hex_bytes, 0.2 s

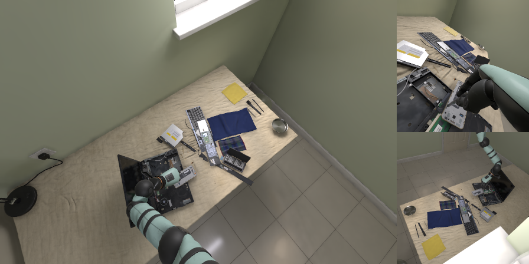R -141 898 113, -3 100 7, 86 -1 52, 0, tips 15 38 124, 21 53 126, 5 51 124, -12 43 55, -28 40 51. Base. Camera 1777, 0 93 38, 100 0 0

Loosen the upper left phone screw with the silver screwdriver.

803805803800800800FFF7FB7E680680081C80680080C800800800800800800800800800800
